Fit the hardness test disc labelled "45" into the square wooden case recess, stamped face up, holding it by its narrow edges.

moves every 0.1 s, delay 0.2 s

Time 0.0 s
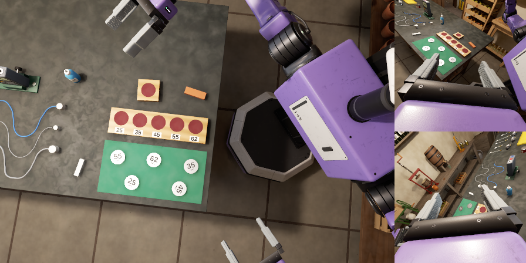C584 R458645317427529438450539577094e529693397 L528686209451537579584499553094e638656168

hold
R502502494501499500500
R505506486502498500500
R509512473504497500500
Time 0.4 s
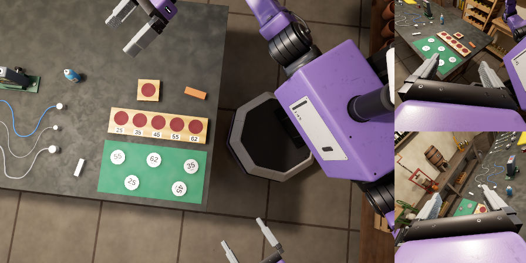C584 R458645317427529438450539577094e529693397 L528686209451537579584499553094e638656168

R513519462506496499500
R516525453508495499500
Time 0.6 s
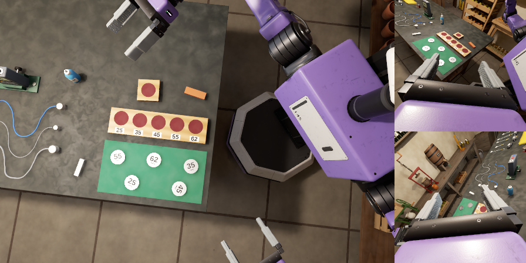C584 R459646314428529437449538577094e529692397 L528686209451537579584499553094e638656168

R518531448509494499500
R519535446509494499500
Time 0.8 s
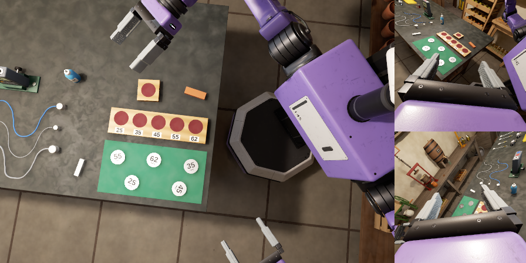C584 R461650308429532437447536577094e528691397 L528686209451537579584499554094e638656168

R519537446509493499500
R519539447509493499500
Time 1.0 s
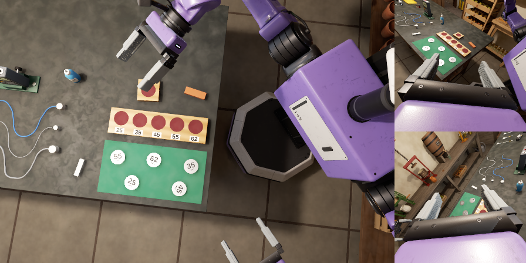C584 R465657296432537436444531577094e525688394 L528686209451537579584499554094e638656168

R518540448509493499500
R518542449509493499500
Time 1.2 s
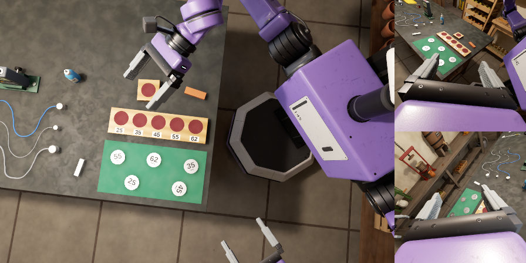C584 R468662289434540436442528577094e523686393 L528686209451537579584499554094e638655168

R518543450509493499500
R517544451509493499500
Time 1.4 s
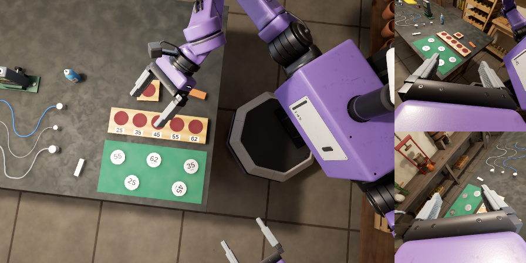C584 R471669280437544436439524576094e520683390 L528686209451537579584499554094e638655168

R517545452509494499495
R516546453509494498500
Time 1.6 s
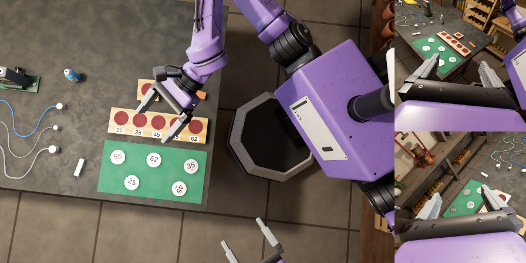C584 R474676272440548436436520574094e517680386 L528686209451537579584499554094e638655168

R515547453509493499489e476488461
R514549455509493499500e477491459
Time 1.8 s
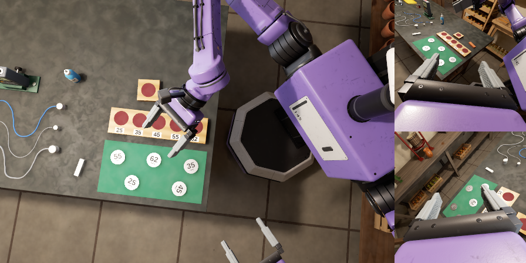C584 R477686261443553437433516573089e511675378 L528686209451537579584499554094e638655168

R514550456509493499495e477496456
R514551458509494499500
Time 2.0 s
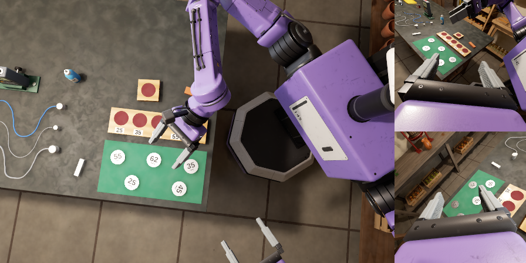C584 R479692255446556437431513571083e509674375 L528686209451537579584499554094e638655168

R513552459509493499494
R511554461509493499500
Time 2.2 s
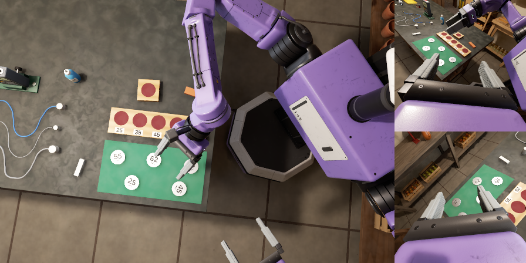C584 R482703246449560439428509569078e503673363 L528686209451537579584499554094e638655168

R509556463509493499500
R507553468508494499500
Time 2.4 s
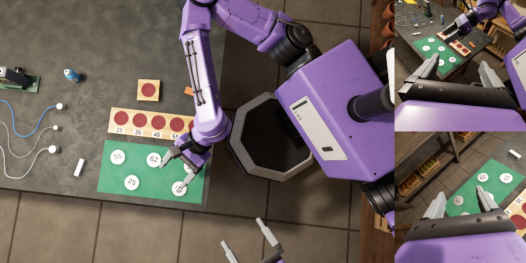C584 R483710241451563440426506567072e501673359 L528686209451537579584499554094e638655168

R505548475507495499500
R502538483505496499500
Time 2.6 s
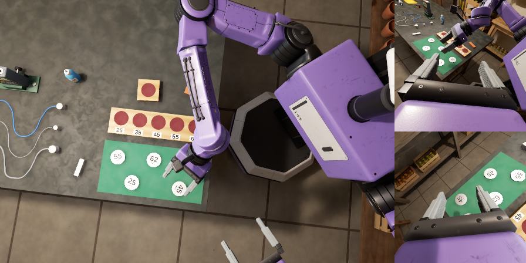C584 R485720234454567441423503564072e499673351 L528686209451537579584499554094e638655168

R500529489
R499519494502499500500
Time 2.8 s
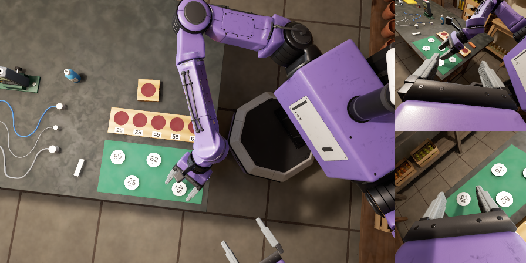C584 R486729229457570443421501561072e496676342 L528686209451537579584499554094e638655168

R499513497
hold
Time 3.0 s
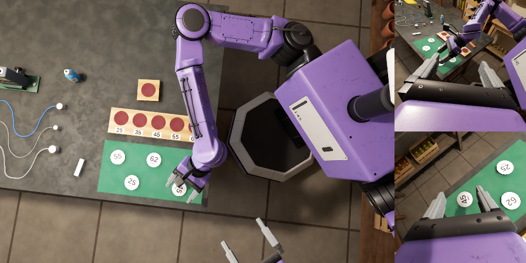C584 R486733228457571444420500561072e496677341 L528686209451537579584499554094e638655168

hold
hold
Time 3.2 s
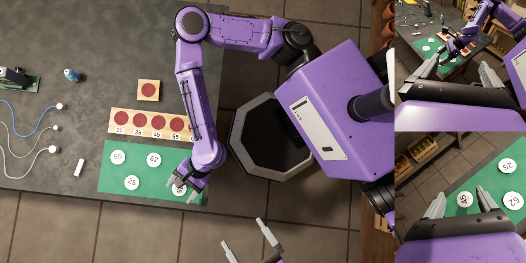C584 R486735228457571444420500561072e496678340 L528686209451537579584499554094e638655168

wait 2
R500500500
hold
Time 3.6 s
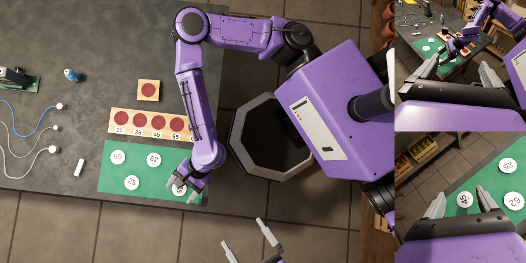C584 R485735228457571444420500561072e496678339 L528686209451537579584499554094e638655168

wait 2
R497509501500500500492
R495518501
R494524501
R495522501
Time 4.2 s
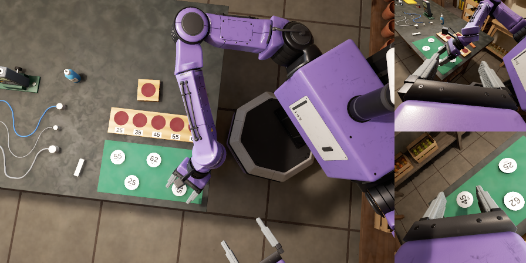C584 R485735228457571444420500561064e496678339 L528686209451537579584499554094e638655168

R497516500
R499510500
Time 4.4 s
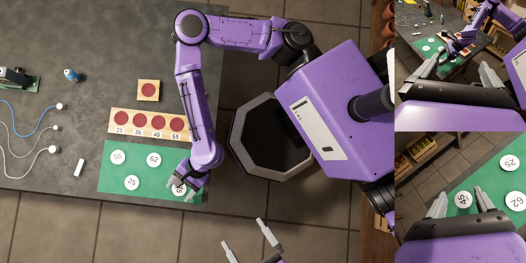C584 R484740228457571444420500561064e495681339 L528686209451537579584499554094e638655168

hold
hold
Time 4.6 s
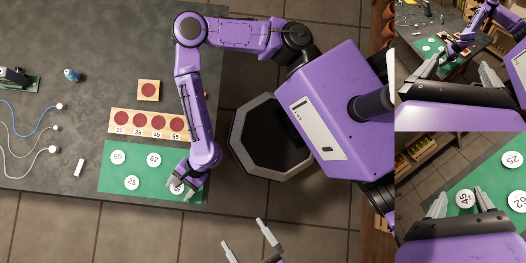C584 R484743228457571444420500561064e495682339 L528686209451537579584499554094e638655168

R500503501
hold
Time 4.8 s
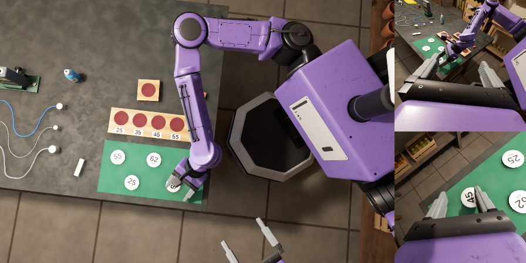C584 R483743228457571444420500561064e495682338 L528686209451537579584499554094e638655168

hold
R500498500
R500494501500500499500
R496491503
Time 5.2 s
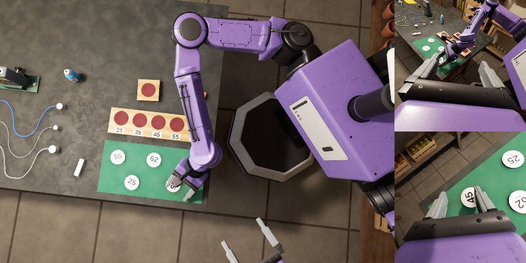C584 R483743228457571444420499560064e495682339 L528686209451537579584499554094e638655168

R492490506
R488494508
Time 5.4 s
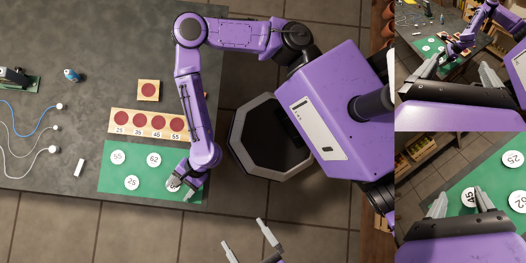C584 R483743228457571444420500560064e495682339 L528686209451537579584498554094e638656168

R487500509
R489506507
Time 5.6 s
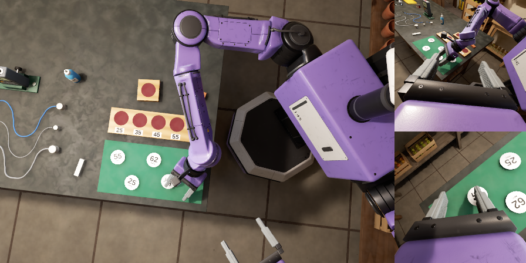C584 R482741229457571444420500560064e495681340 L528686209451537579584499553094e638656168

R494509504
R497508501
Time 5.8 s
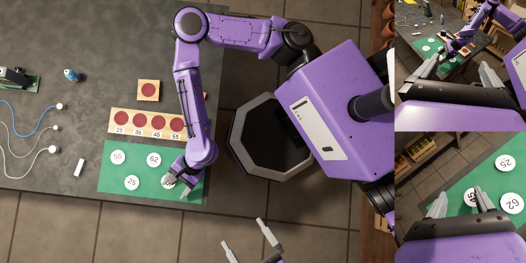C584 R480741230457571444420500560064e495681342 L528686209451537579584499553094e638655168

R499506500
R500504500
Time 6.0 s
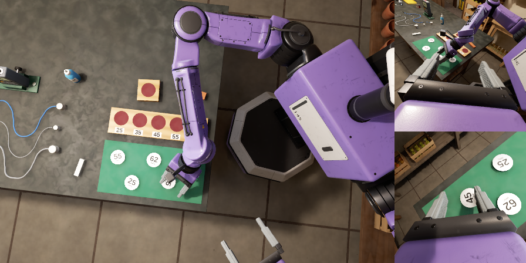C584 R479742231458571444420500560064e495682343 L528686209451537579584499554094e638655168

hold
hold
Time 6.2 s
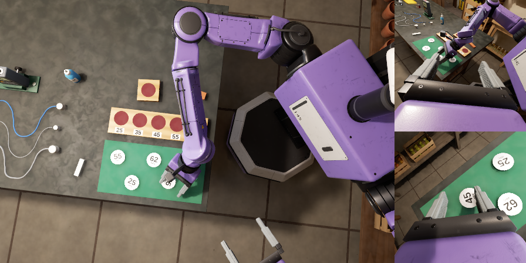C584 R478743231457571444420500560064e495683343 L528686209451537579584499554094e638655168

R500498501
R500492501500500499508
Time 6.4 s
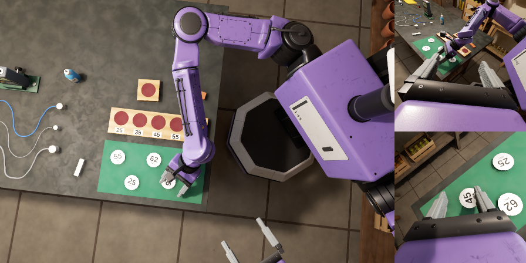C584 R478743231457571444420500560064e495683343 L528686209451537579584499554094e638655168

R496487503
R492485505
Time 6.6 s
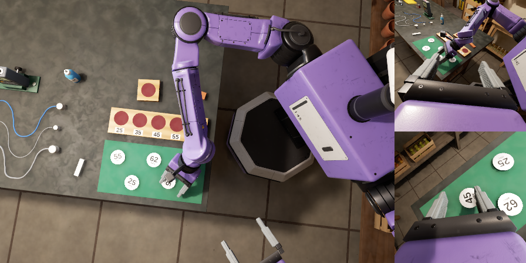C584 R478743231457571444420500560066e495683343 L528686209451537579584499554094e638655168

R489488507
R489492507
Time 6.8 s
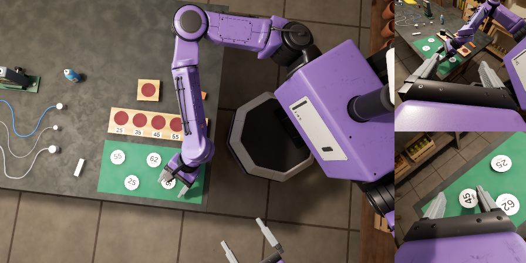C584 R478741232458571444420500560072e495682343 L528686209451537579584499553094e638656168

R492496505
hold
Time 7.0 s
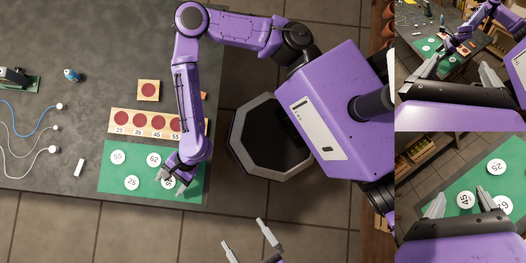C584 R476739233458571444420500560072e496681345 L528686209451537579584499553094e638655168

hold
hold
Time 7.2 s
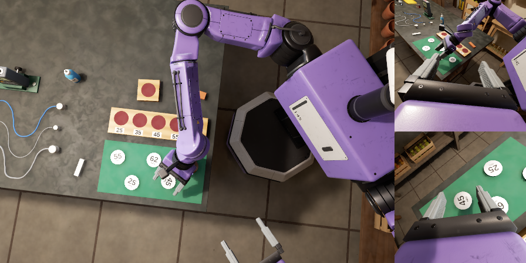C584 R474738234458571444420500560072e496681346 L528686209451537579584499553094e638655168

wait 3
R500506501500500500492
R500512501
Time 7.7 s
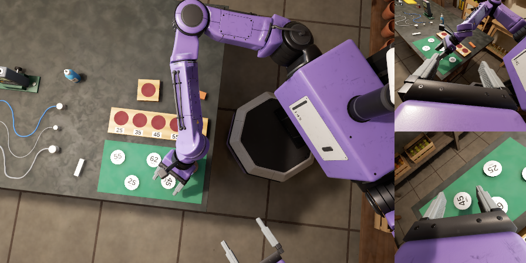C584 R474738234458571444420500560072e496681347 L528686209451537579584499554094e638655168

R500515501
R500514500
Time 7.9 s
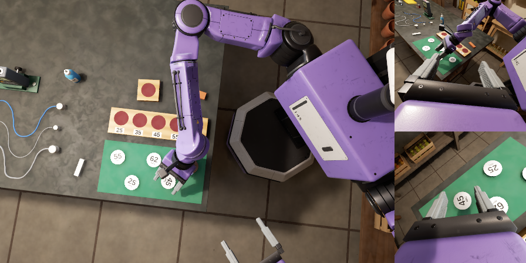C584 R474740234458571444420500560064e496681347 L528686209451537579584499554094e638655168

R500510500
R500507500
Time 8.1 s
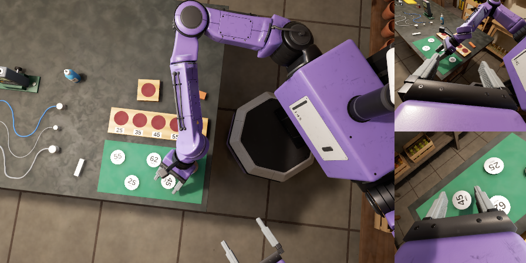C584 R474742234458571444420500560064e496682346 L528686209451537579584499554094e638655168

hold
hold
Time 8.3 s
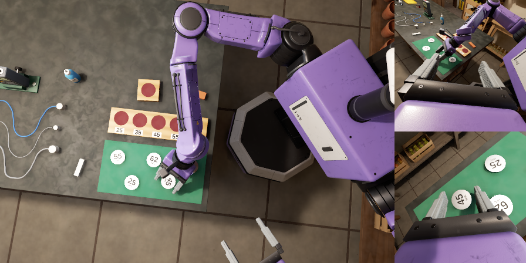C584 R474744234458571444420500560064e496683346 L528686209451537579584499554094e638655168

hold
hold
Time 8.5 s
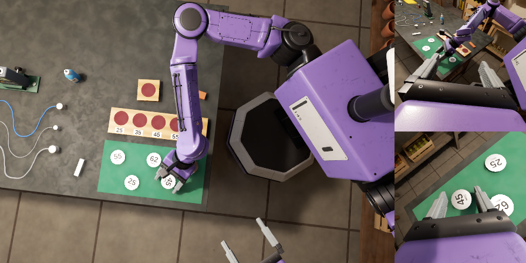C584 R474744234458571444420500560064e495683346 L528686209451537579584499554094e638655168

R501500500500500500478
hold
hold
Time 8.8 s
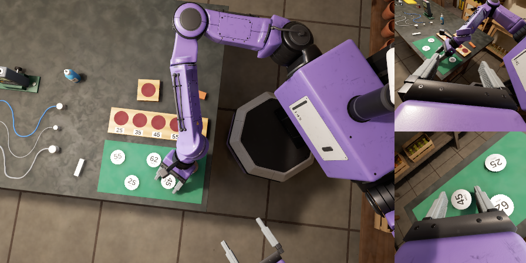C584 R474744234458571444420500560064e495683346 L528686209451537579584499554094e638655168

hold
hold
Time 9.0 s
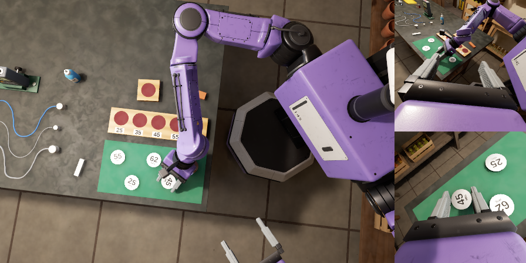C584 R474744234458571444420500560049e496683346 L528686209451537579584499553094e638655168

hold
R500496501500500500490
R499490504
R497482512500503500500
R495477522500507500500
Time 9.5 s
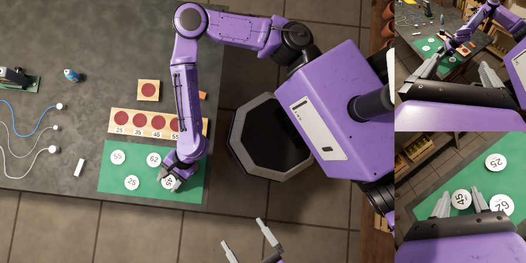C584 R474744234458571444420500560049e496683346 L528686209451537579584499554094e638655168

R491475537500511500500
R488476550500514500500
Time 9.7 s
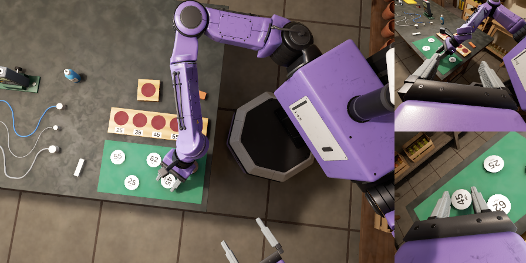C584 R474742235457571444421500561049e496682347 L528686209451537579584499553094e638655168

R486481559500516500500
R486485564501517500500
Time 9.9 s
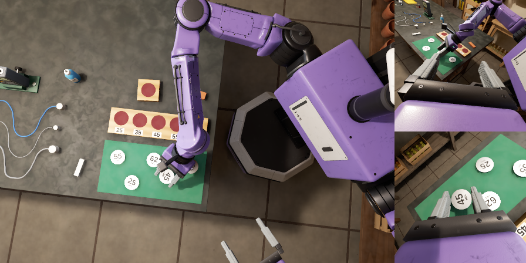C584 R473737240454571446424500565049e497680352 L528686209451537579584499553094e638655168

R485490565501517500500
R485493566501517500500
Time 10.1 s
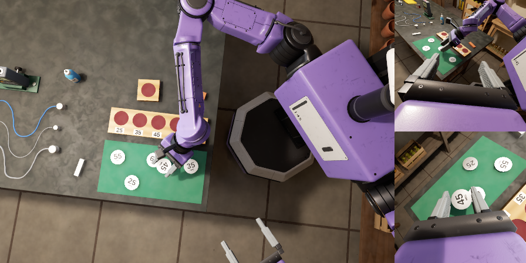C584 R471733250450571451430501572049e500679360 L528686209451537579585499553094e638656168

R485496566500517500500
R485499567500517500500
